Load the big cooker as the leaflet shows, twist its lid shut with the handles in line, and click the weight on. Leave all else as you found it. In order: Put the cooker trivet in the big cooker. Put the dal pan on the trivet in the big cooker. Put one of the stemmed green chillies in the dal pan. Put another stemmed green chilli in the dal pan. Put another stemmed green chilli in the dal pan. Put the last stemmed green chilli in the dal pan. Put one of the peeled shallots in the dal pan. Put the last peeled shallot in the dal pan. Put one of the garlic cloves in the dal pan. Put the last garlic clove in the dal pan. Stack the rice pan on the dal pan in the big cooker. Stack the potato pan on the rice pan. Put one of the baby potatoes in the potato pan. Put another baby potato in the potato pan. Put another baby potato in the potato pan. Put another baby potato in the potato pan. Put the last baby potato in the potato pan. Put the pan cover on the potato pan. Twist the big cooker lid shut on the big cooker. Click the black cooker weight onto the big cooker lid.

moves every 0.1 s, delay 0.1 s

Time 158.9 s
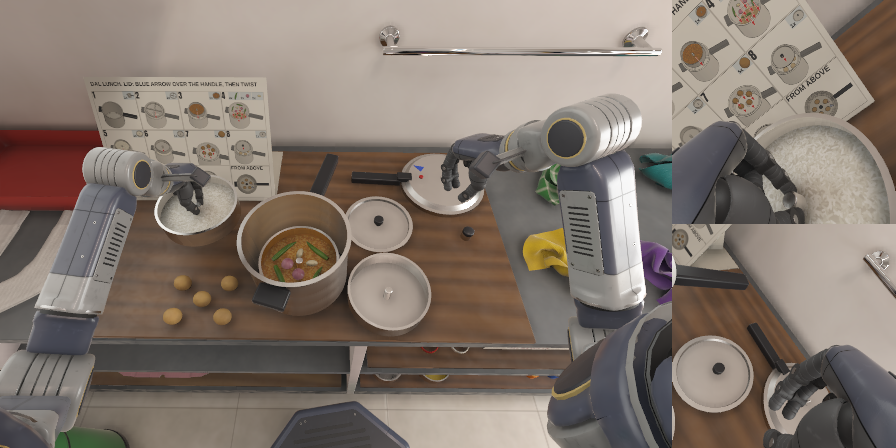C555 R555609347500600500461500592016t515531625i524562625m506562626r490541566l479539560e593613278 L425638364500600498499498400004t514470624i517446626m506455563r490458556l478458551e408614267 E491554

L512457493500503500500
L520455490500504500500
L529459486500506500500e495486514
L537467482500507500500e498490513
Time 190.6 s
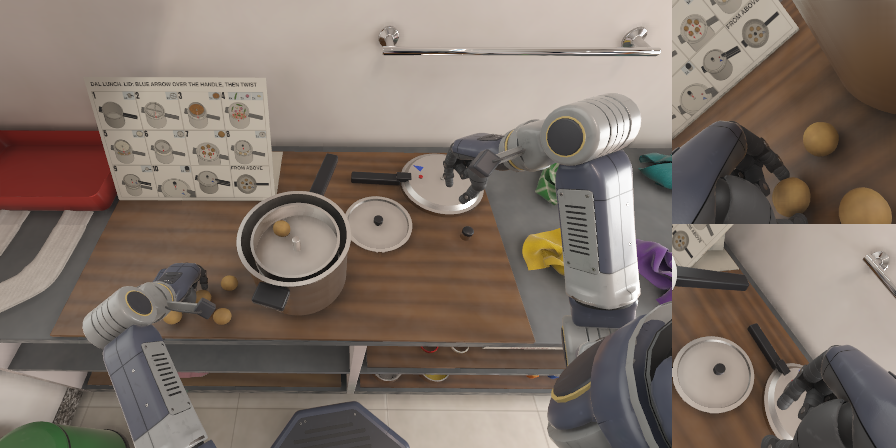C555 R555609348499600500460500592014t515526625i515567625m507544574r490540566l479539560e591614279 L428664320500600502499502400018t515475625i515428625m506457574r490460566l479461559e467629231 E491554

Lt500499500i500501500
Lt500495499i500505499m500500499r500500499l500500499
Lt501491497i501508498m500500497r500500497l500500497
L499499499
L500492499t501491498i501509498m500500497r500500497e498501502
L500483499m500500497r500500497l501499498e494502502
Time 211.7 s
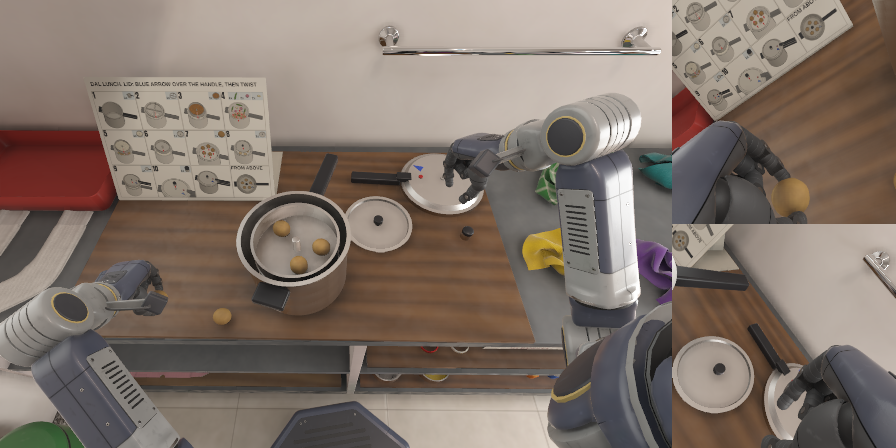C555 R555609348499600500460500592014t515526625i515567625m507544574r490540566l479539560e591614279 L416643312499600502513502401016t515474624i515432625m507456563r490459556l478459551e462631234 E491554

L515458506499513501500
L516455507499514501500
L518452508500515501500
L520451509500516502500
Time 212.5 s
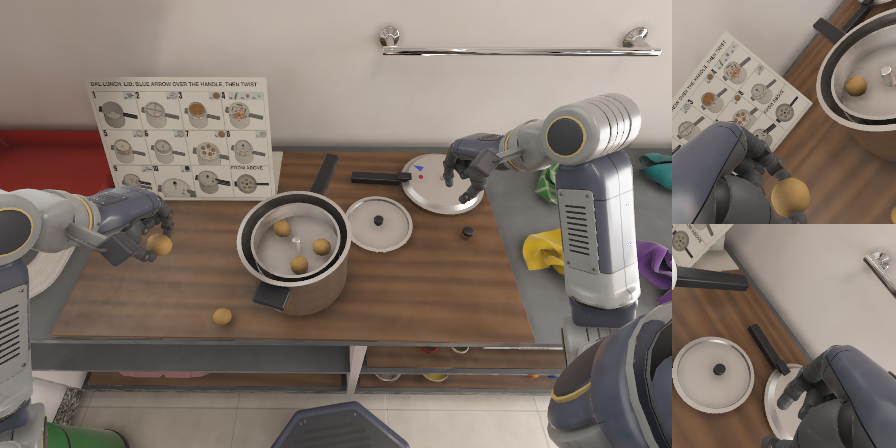C555 R555609348500600500460500592014t515526625i515567625m507544574r490540566l479539560e591614279 L432606320493600502468499405016t515474624i515432625m507455563r490457556l478458551e401615250 E491554

L522483509501518502500e489479526
L521490510501518502500e496486522
L521494510501518502500e500489519
L522498510501518502500
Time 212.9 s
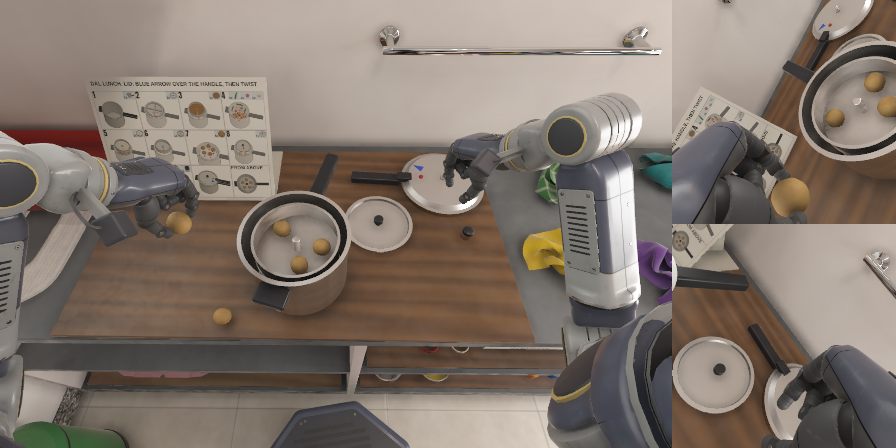C555 R555609348500600500460500592014t515526625i515567625m507544574r490540566l479539560e591614279 L442600324490599504444498417016t515474624i515431625m507455563r490457556l478458551e395605263 E491554

L522502510501518502500
L522506510502518502500
L522508509502518502500
L522511509502518502500
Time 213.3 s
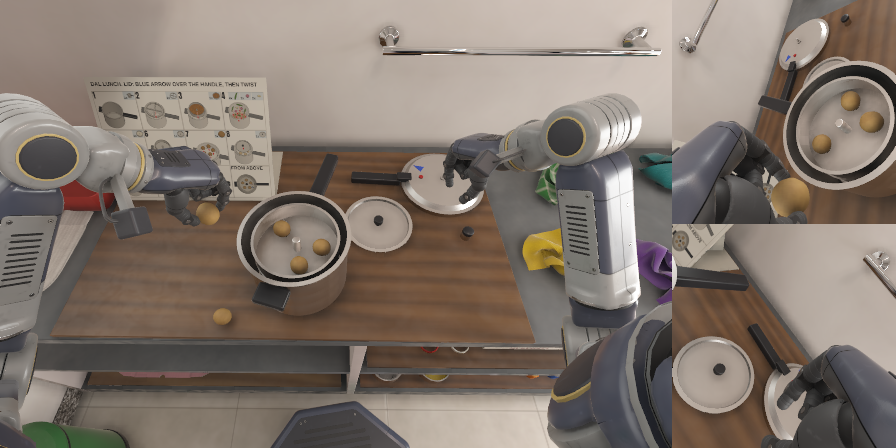C555 R555609348500600500460500592014t515526625i515567625m507544574r490540566l479539560e591614279 L451601329489599509424497436016t515474624i515431625m507455563r490457556l478458551e397602270 E491554

L521513510502518502500
L521515509502518501500
L521515509502518501500
L521516509502518501500
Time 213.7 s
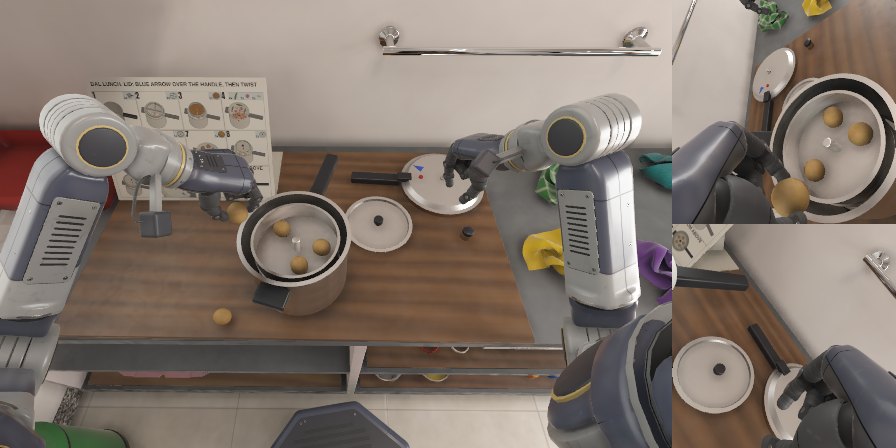C555 R555609348500600500460500592014t515526625i515567625m507544574r490540566l479539560e591614279 L461607334489598514409496459016t515474624i515431625m507455563r490457556l478458551e400603274 E491554

L521516510503518501500
L522516510503518501500
L521516509503518501500e508496513
L521516509503518501500
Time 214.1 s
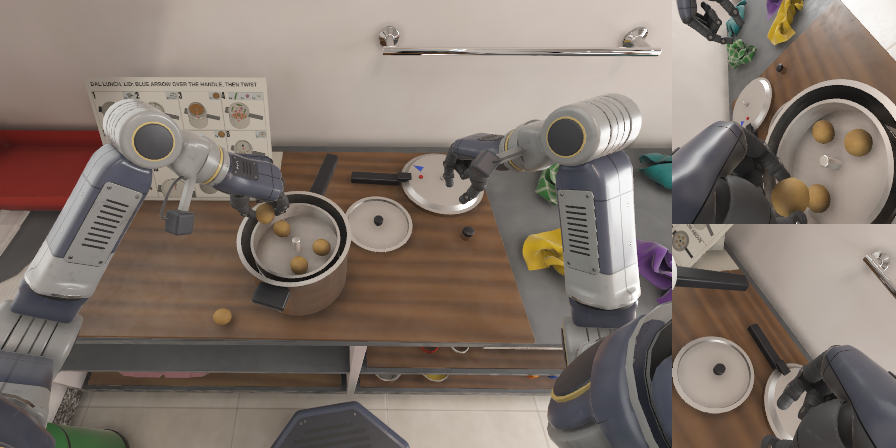C555 R555609348500600500460500592014t515526625i515567625m507544574r490540566l479539560e591614279 L470615339492598520401495485016t515474624i515431625m507455563r490457556l478458551e405603279 E492554

L520515509503518501500
L521515510503518500500
L520516509502518500500
L519519509502517500500
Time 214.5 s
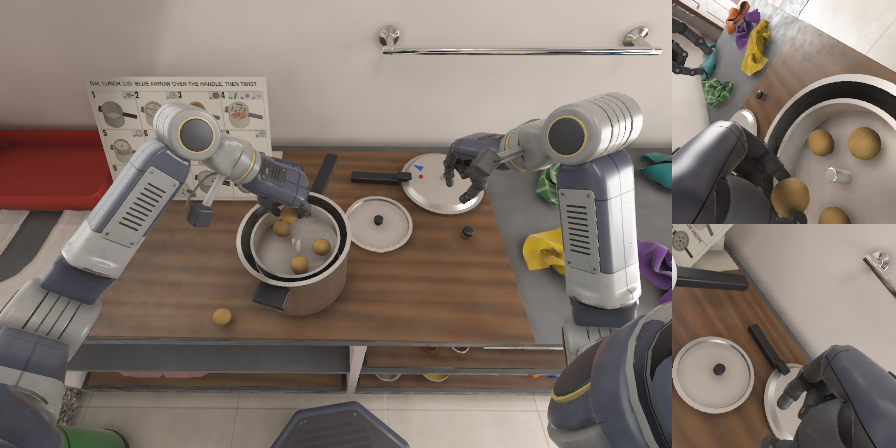C555 R555608348499600500460500592014t515526625i515567625m507544574r490540566l479539560e591614279 L480621344497597525401494512016t515474624i515431625m507455563r490457556l478458551e409601284 E491554

L518522508503516500500
L512524505502511500500
L505524501501505500500
L500519499
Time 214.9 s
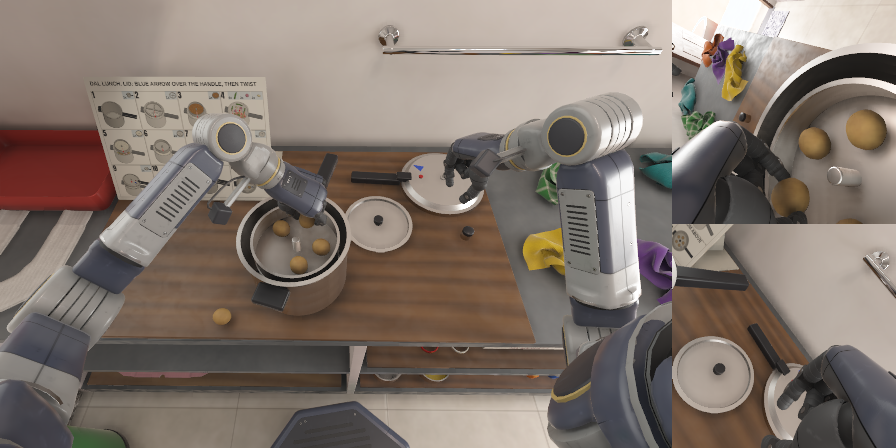C555 R555609347499600500460500592014t515526625i515567625m507544574r490540566l479539560e591614279 L486631347502596528405493531016t515474624i515431625m507455563r490457556l478458551e415601288 E491554

L499513499t500493499i501507499
L499507499t500497500i500503500
Lt500501500i500499500
Lt500502500i500498500
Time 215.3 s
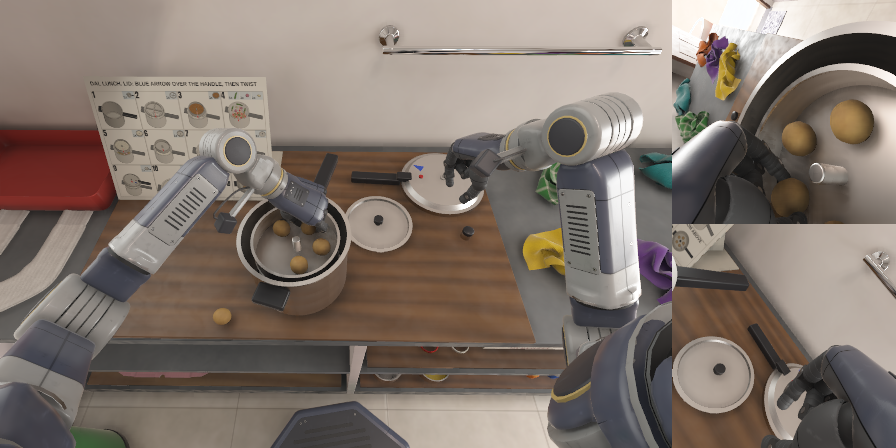C555 R555608348499600500460500592014t515526625i515567625m507544574r490540566l479539560e591614279 L487637347502596528405493532017t515475625i515431626m507455563r490457556l478458551e416604287 E492554

Lt500503500i500497500
Lt500503500i500497500
Li500498500m500500501r500500501l500500501
Lt500502500m500501505r500502504l500502504
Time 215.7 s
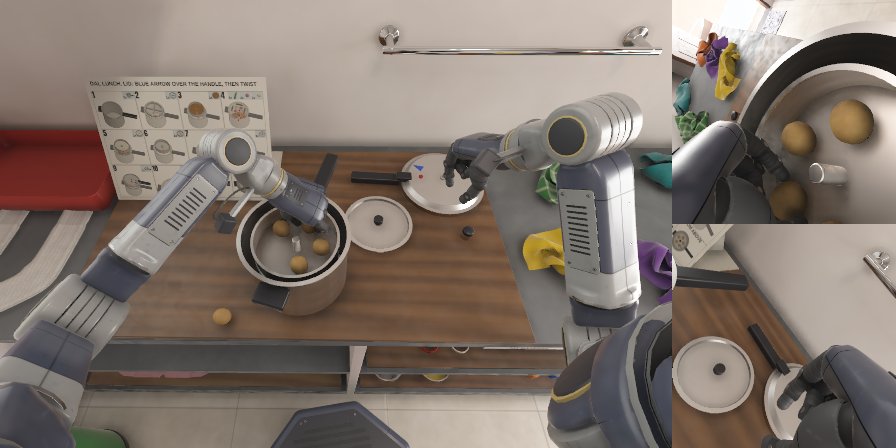C555 R555609348499600500460500592014t515526625i515567625m507544574r490540566l479539560e591614279 L487637347502596528405493532021t515478625i515428626m507455563r490457556l478458551e416604286 E491554

Lm500500506r500501504l500501503
Lm500500506r500502507l501502505
Lm500500506l500500503
Lm500501505r500500504l500500503
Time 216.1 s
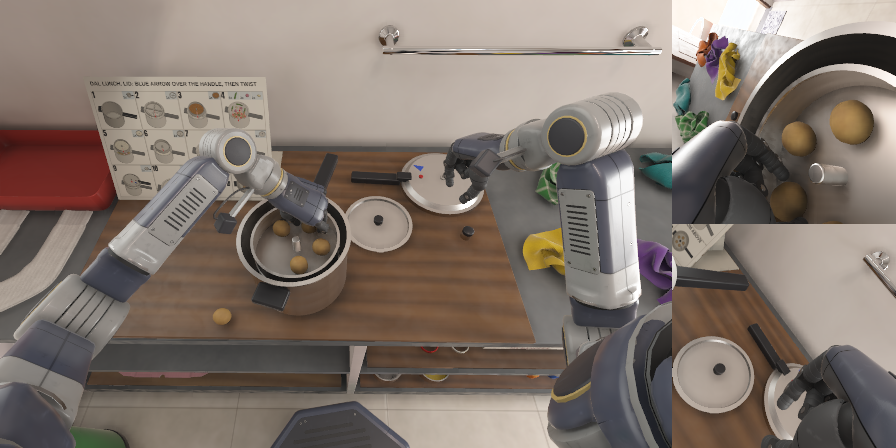C555 R555608348499600500460500592014t515526625i515567625m507544574r490540566l479539560e591614279 L487637347502596528405493532023t515479625i515427626m507456570r490459562l478460555e416604286 E491554

Lr500500502l500500502
Lr500500502
hold
Ll501500501
L499490499
L499479499t500503500i500497500e496489507
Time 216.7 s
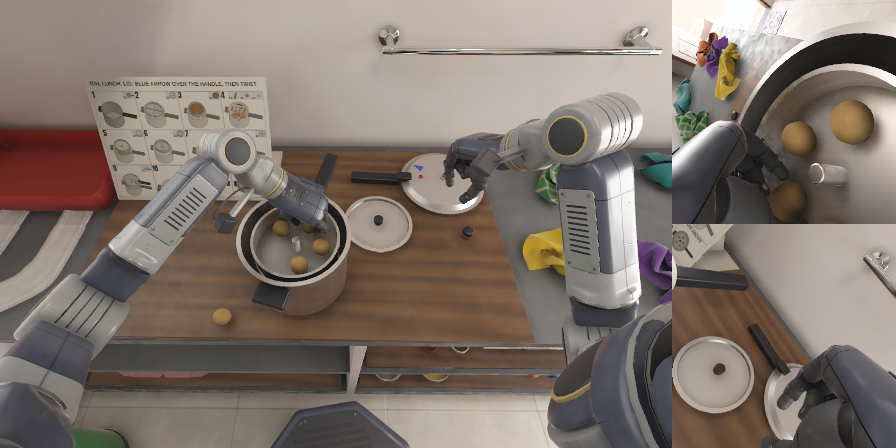C555 R555608348499600500460500592014t515526625i515567625m507544574r490540566l479539560e591614279 L487637347502596528405493532022t515479625i515427626m507457574r490459565l478460558e416604286 E491554

L497467497500497500500t500504500i500496500l500501501e493486507
L494460494499493500500i500496500e492486506
L490464490498489500500
L486472487497484500500
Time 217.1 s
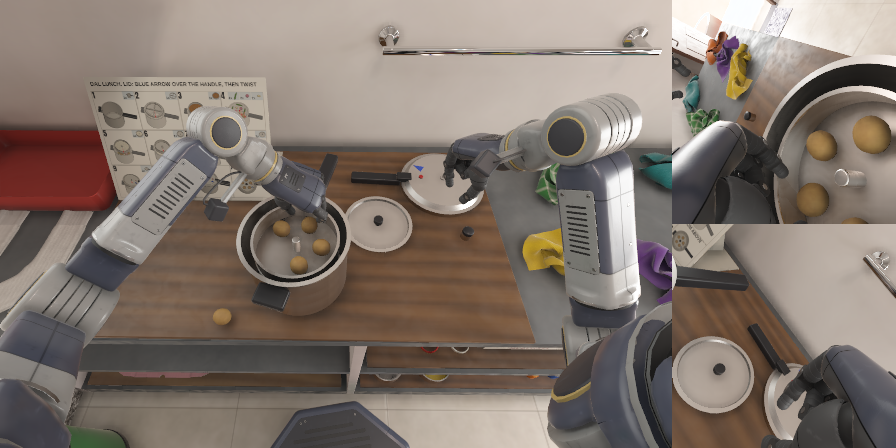C555 R555609347499600500460500592014t515526625i515567625m507544574r490540566l479539560e591614278 L485624346501596528404493527027t515482625i515424626m507457574r490459566l479461559e413599289 E491554

L484478486497482499500
L483481486497482499500
L483482486497482499500
L484483486497482499500
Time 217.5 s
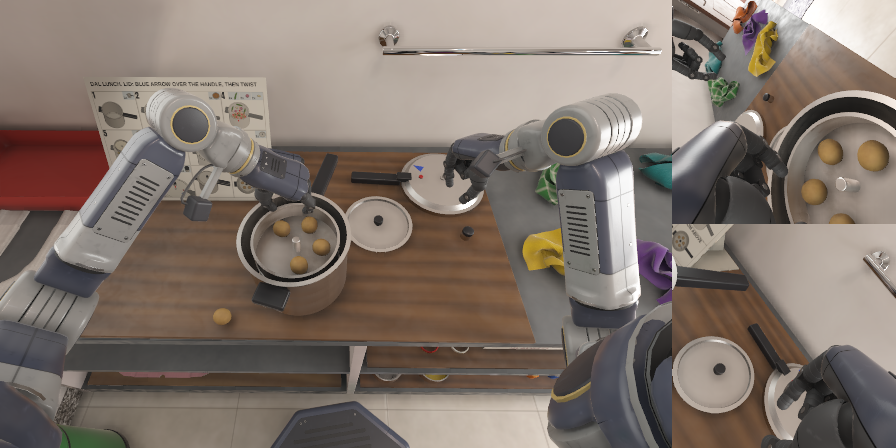C555 R555609348499600500460500592014t515526625i515567625m507544574r490540566l479539560e591614279 L479614341495597523400495502028t515483625i515423626m507457574r490459566l478461559e408599285 E491554

L484483486497482499500
L484482486497482499500
L484483486497482498500e489497492
L483484486497482498500
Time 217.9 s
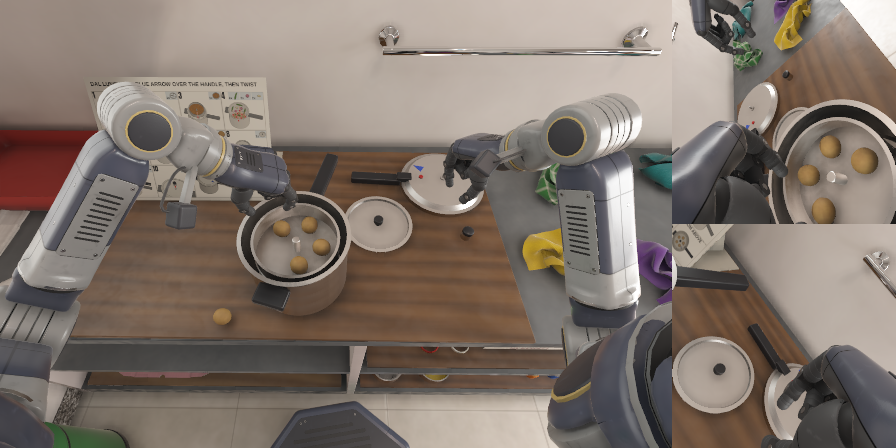C555 R555609348499600500460500592014t515526625i515567625m507544574r490540566l479539560e591614279 L472606335492598517403496475028t515483625i515423626m507457574r490459566l478461560e404600282 E491554

L483486486498482498500
L483489486498482498500
L484492486498482498500
L484495486498482498500
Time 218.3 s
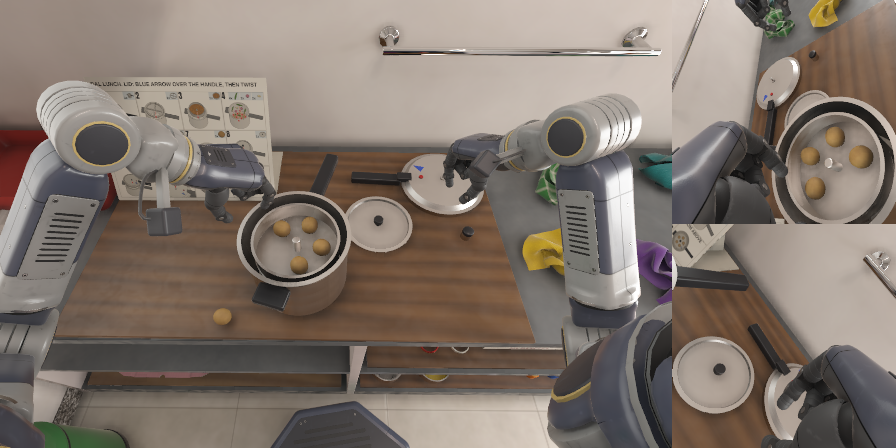C555 R555609348499600500460500592014t515526625i515567625m507544574r490540566l479539560e591614279 L464600329491599512413498450028t515483625i515423626m507457574r490459566l478461560e400600277 E492554

L483499486498482498500
L483503486498483497500
L483510486498483497500
L483516486498482498500e500518473
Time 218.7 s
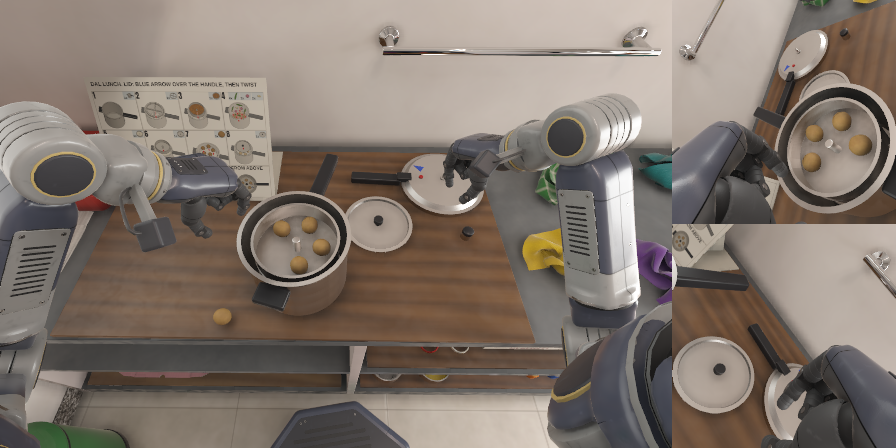C555 R555609348499600500460500592014t515526625i515567625m507544574r490540566l479539560e591614279 L457600323493600506430499429028t515483625i515423626m507457574r490459566l478461560e398603271 E491554

L483525486499482498500e506525464
L483534486499482497500e516533453
L484543486499483497500e531539444
L486546487500485498500e546539441
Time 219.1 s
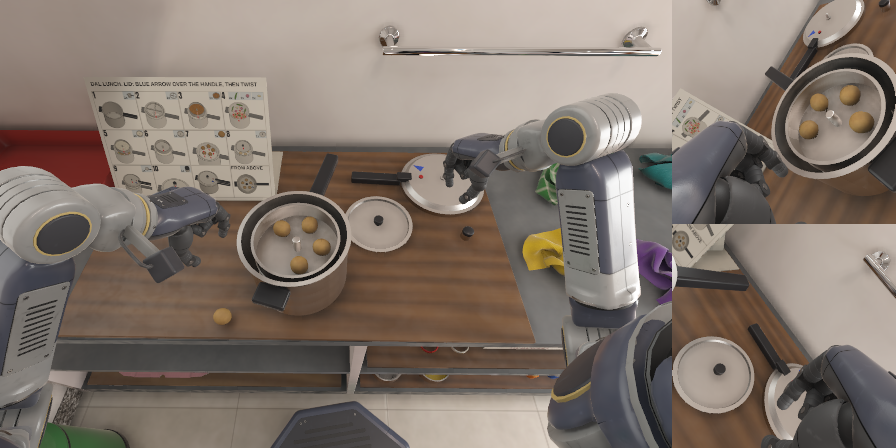C555 R555609348499600500460500592014t515526625i515567625m507544574r490540566l479539560e591614279 L450611317496600503452500412028t515483625i515423626m507457574r490459566l478461560e402615254 E491554

L491536490500490499500
L494524494500494499500
L495519496500495500500
L495518495500495500500e546512483
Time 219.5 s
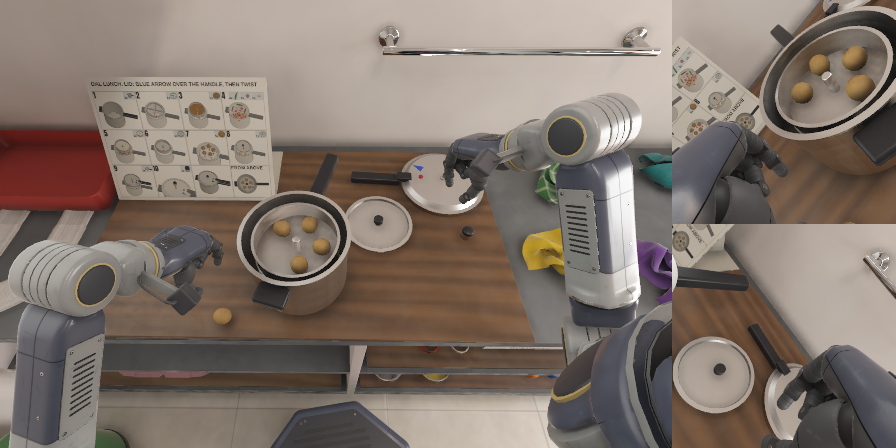C555 R555609348499600500460500592014t515526625i515567625m507544574r490540566l479539560e591614279 L445626314499600502467501406028t515483625i515423626m507457574r490459566l478461560e420627235 E491554

L495515496500495500500e540508486
L495515497501495499500e507499482
L495521496500495499500e462486470
L494528493499495499500e439475466
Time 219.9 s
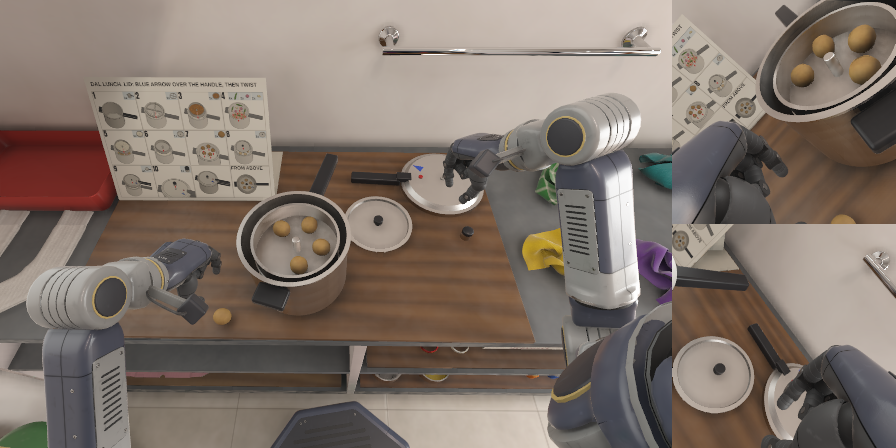C555 R555609348499600500460500592014t515526625i515567625m507544574r490540566l479539560e591614279 L443634313499600502474502403028t515483625i515423626m507457574r490459566l478461560e432630227 E492554

L495529493500495499500e443470472
L496527495e460475481
L499523497500498499500e476483489
L500514498e489491495
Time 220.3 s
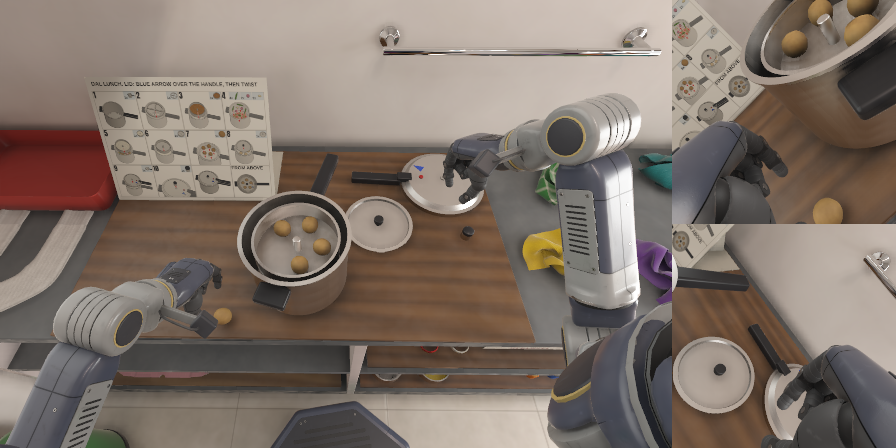C555 R555609348500600500460500592014t515526625i515567625m507544574r490540566l479539560e592614279 L442646311500600502481502402028t515483625i515423626m507457574r490459566l478461560e411619215 E492554

Le496497499
hold
hold
L500507499e493496500
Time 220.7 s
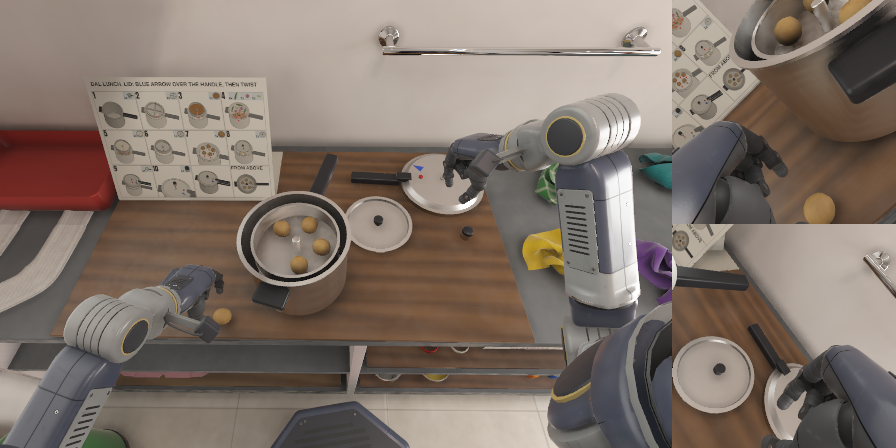C555 R555609348499600500460500592014t515526625i515567625m507544574r490540566l479539560e591614279 L441649311500600501482501402028t515483625i515423626m507457574r490459566l478461560e407617214 E491554

L500515499e486491500
L500521500e484489501
L500524500e486489502
L500522499e487490503
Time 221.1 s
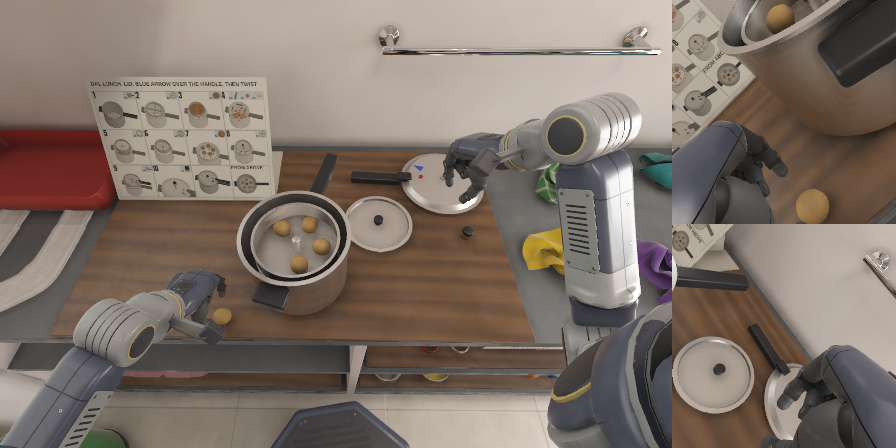C555 R555609348499600500460500592014t515526625i515567625m507544574r490540566l479539560e591614279 L441655311500600501482501402028t515483625i515423626m507457574r490459566l478461560e403614214 E491554

L500517499e487491504
L500512499e489493505
L500508499e493495504
L500504499e497498502
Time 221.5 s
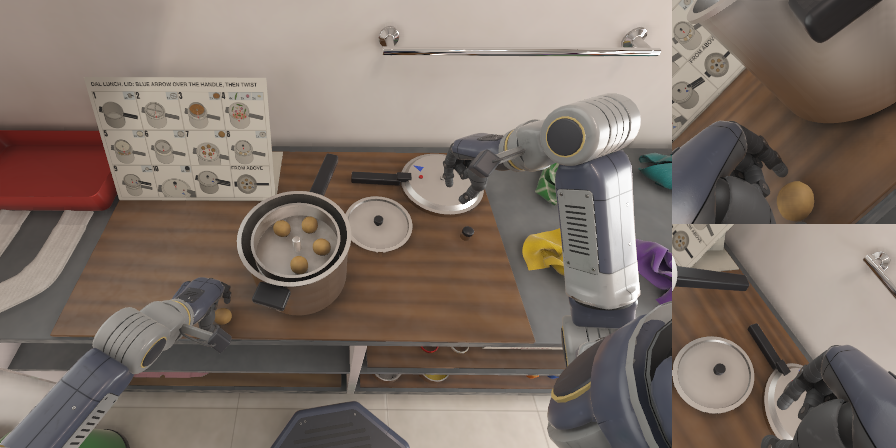C555 R555609348500600500460500592014t515526625i515567625m507544574r490540566l479539560e591614279 L441663311500600502482502402028t515483625i515423626m507457574r490459566l478461560e398610216 E491554

hold
hold
Lt500494500i500505500
L500500499
Lt500494500i500506500
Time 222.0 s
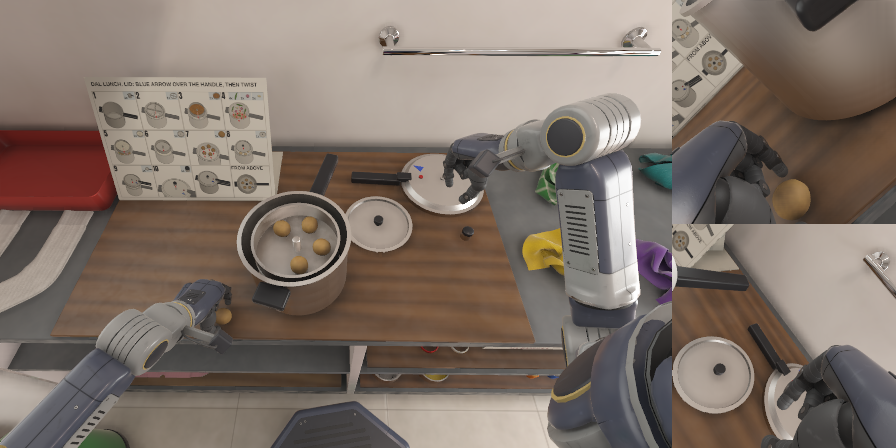C555 R555609348499600500460500592014t515526625i515567625m507544574r490540566l479539560e591614279 L441664311500600501482502402027t515482625i515423626m507457574r490459566l478461560e397609216 E491554

Lt500495500i500506500
Lt500496500i500506500
Lt500496500i500506500
Lt500498499i500503499
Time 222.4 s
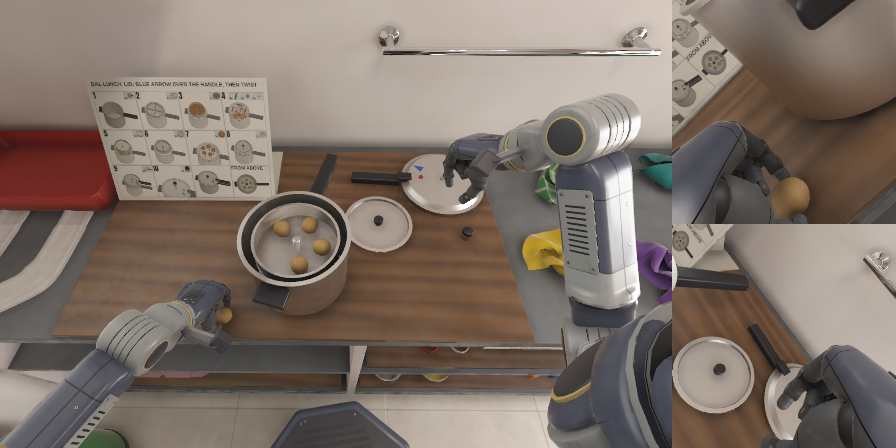C555 R555609348499600500460500592014t515526625i515567625m507544574r490540566l479539560e591614279 L441664311500600502482502402017t515476625i515430626m507457574r490459566l478461560e397609216 E491554

Lt501494498i501507498m500500499r500500499l500500499
L500498499t501491498i501509498m500500497r500500497l501500497
L500492499i501508498e492494504
L500483499m500500497r500500497l501499497e483487509
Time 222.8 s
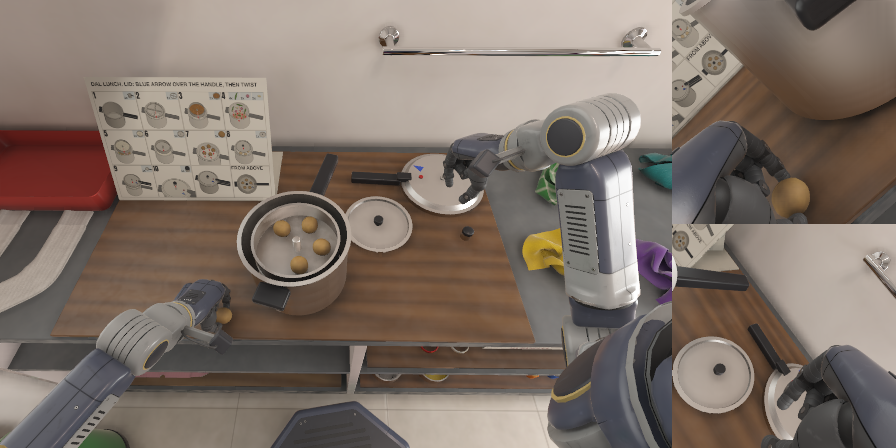C555 R555609348499600500460500592014t515526625i515567625m507544574r490540566l479539560e591614279 L441664311500600501482502402016t515475624i515432625m507457573r490459565l478461558e397609216 E491554

L500473499m500500497r500500497l501499497e477480514
L500467499m500500497e479480514
L500468499m500500497r500500497l500500498e486486510
L501474499m500500497r500500497l500500498
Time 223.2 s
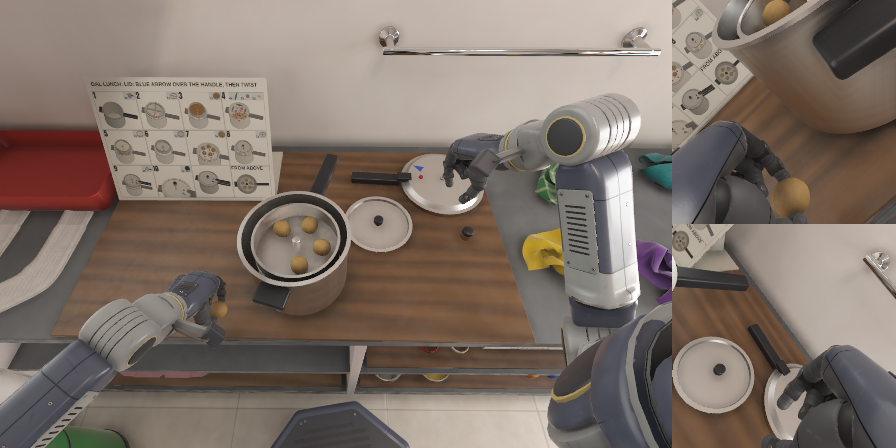C555 R555609348500600500460500592014t515526625i515567625m507544574r490540566l479539560e591614279 L441654311500600502482502402016t515475624i515432625m507457569r490460561l479460555e389602221 E491554

L501485499
Lm500500497r500499498l500499498
hold
hold
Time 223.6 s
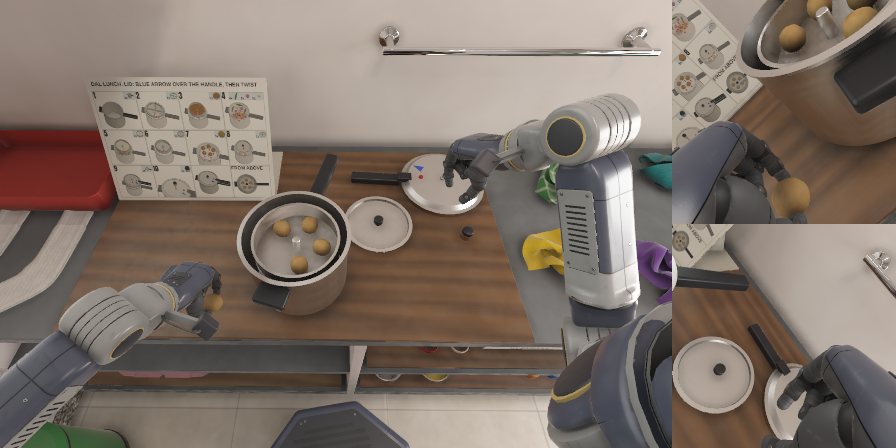C555 R555609348499600500460500592014t515526625i515567625m507544574r490540566l479539560e591614279 L442647311500600502482502402016t515475624i515432625m507457566r490459558l479460553e387600223 E491554

Lm500499498r499499499l500499499
L500498499
L500488499
L500476499m500499499r500499499
L500464499
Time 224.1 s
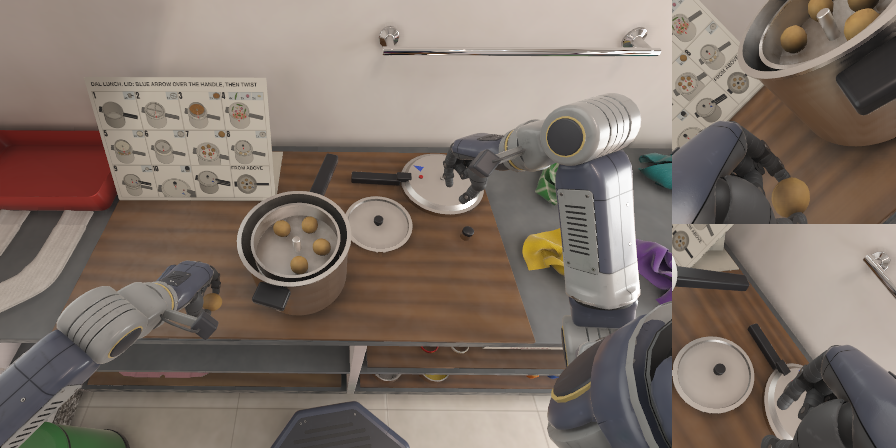C555 R555609348500600500460500592014t515526625i515567625m507544574r490540566l479539560e591614279 L441645311500600501482502402016t515475624i515432625m507456563r490458557l478458551e386600223 E491554

L501456500
L507452505498502502500e486485540
L516454511496505503500e487479564
L527465519494508505500e495476582
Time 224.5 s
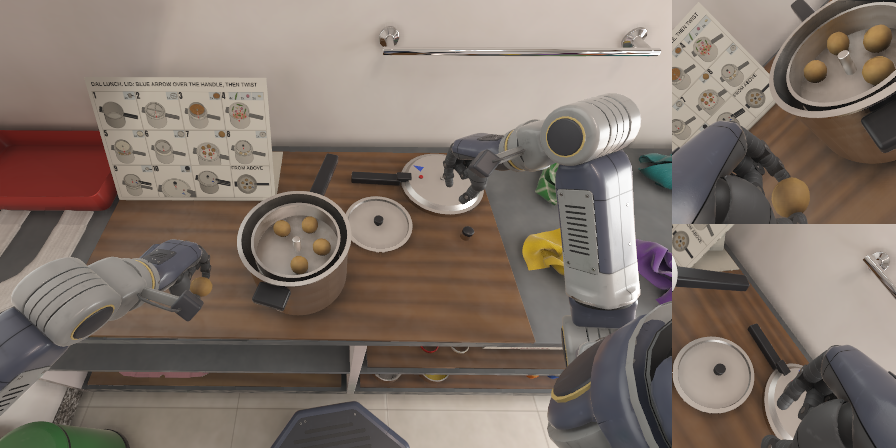C555 R555609348500600500460500592014t515526625i515567625m507544574r490540566l479539560e591614279 L442627312499600501481500402017t515475624i515432625m507455562r490457556l478458551e382595233 E491554

L534477525492510507500e507473589
L540484529491512508500e520471588
L543488530492513509500e532472580
L543497528493513509500e538478566
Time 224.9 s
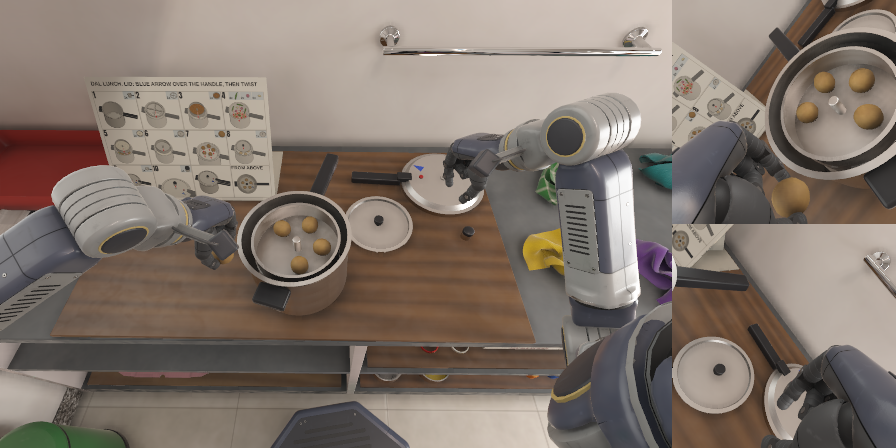C555 R555609348500600500460500592014t515526625i515567625m507544574r490540566l479539560e591614279 L456615321489599490467487406017t515475624i515432625m507455562r490457556l478458551e384583269 E492554

L539509525493512508500e538486550
L525526516495508505500e527501526
L510541506499504502500e512515504
L501542499
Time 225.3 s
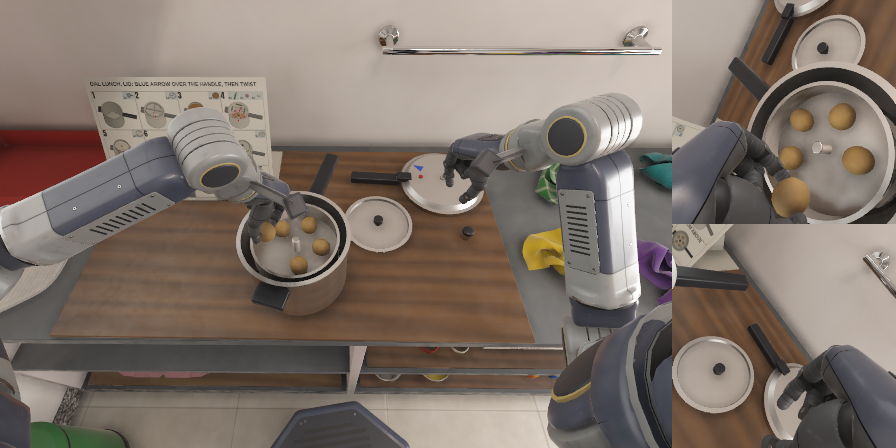C555 R555609347499600500460500592014t515526625i515567625m507544574r490540566l479539560e591614278 L470619332475595482455472415017t515475624i515432625m507455562r490457556l478458551e398577291 E492554

L498534498
L499524498
L500516499500500500500t501493499i501507499
L500508499t500497499i500503499
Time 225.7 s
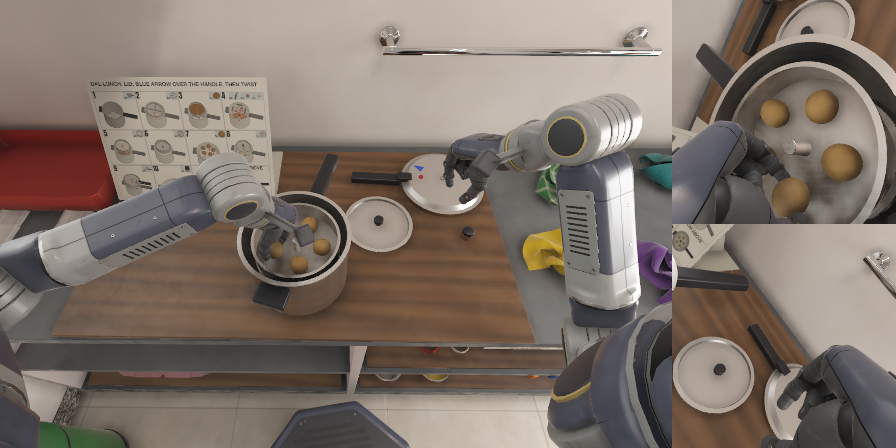C555 R555609348500600500460500592014t515526625i515567625m507544574r490540566l479539560e591614279 L471634332475595483454473415017t515475624i515432625m507455562r490457556l478458551e400585288 E492554

L500503499t500501500i500499500
Lt500502500i500498500
Lt500503500i500497500
Lt500503500i500497500
